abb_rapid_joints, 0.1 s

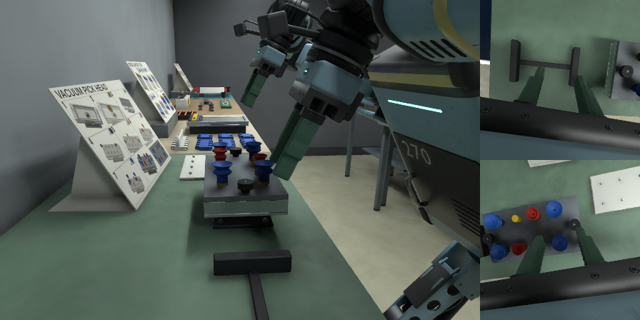R joints 142 46 -82 124 -88 94 75, 462 -174 232, 44 3 -90, 5 -100 0, 49. L joints 144 55 -91 129 -89 87 68, 458 211 196, 42 -5 -91, -11 -99 1, 46. Torso joints 377. Base. Camera 541 596 309, -8 -96 -28, -100 8 0
T_ROB_R: MoveAbsJ [142.2,46.1,-82.4,123.9,-88.3,94.2,75.0], vmax, fine, tool0;
T_ROB_R: g_MoveTo 48.6;
T_ROB_L: MoveAbsJ [144.3,55.1,-90.6,128.5,-89.4,86.9,68.1], vmax, fine, tool0;
T_ROB_L: g_MoveTo 46.2;
Set_torso [376.5];
Set_base [0.0,0.0,0.0];

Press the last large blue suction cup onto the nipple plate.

Stop;
